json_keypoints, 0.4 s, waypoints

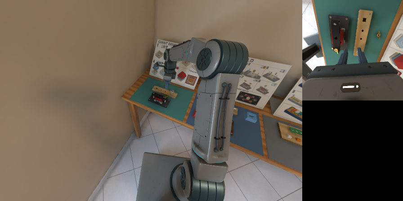R 596 124 108, -1 0 -100, 98 -17 -1, 30. Base. Camera 0 160 635, 64 8 -76, 13 -99 0
{"arm": {"points": [597.3, 124.0, 227.8, 571.0, 128.0, 108.2, 620.0, 119.4, 107.5]}, "base": [0.0, 0.0, 0.000]}

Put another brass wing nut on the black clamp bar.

{"arm": {"points": [707.4, 120.5, 177.6, 681.2, 120.2, 57.8, 731.0, 121.9, 57.3]}, "base": [-0.1, 0.0, 0.000]}
